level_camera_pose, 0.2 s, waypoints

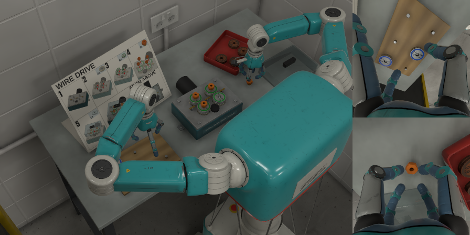R 291 1394 1251, 0 100 0, 39 0 92, 37, tips 0 -25 123, 25 0 123, 0 25 123, -25 0 123. L -119 1304 894, 0 100 1, 93 0 37, 60, tips 0 36 123, 90 0 114, 0 -37 123, -96 0 109. Base. Camera 1453, -1 80 60, 100 1 0
R573849563500600500539500592037t500500500i500500500m500500500r500500500 L470826474500600501593500537060t500500500i500500500m500500500r500500500 B500500500

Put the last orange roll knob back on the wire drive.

R573851563500600500521500598037t500499501i501500500 Lt500500499i504500496
